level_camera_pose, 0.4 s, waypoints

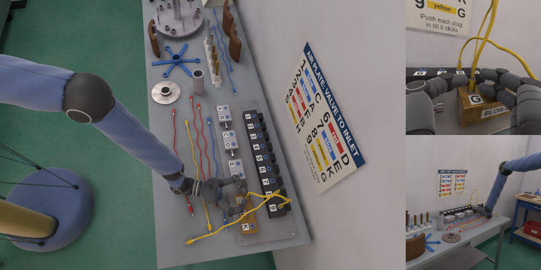R 153 971 246, 98 -2 -20, -20 -6 -98, 19, tips 0 -22 160, 15 20 160, -15 20 160. Base. Camera 1041, -1 88 47, 100 1 0
R538743311598498480480494402019t500500500i500500500m500500500 B500500500

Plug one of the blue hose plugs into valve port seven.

R532742313598501480480493402020t500500499i500502500m500501500
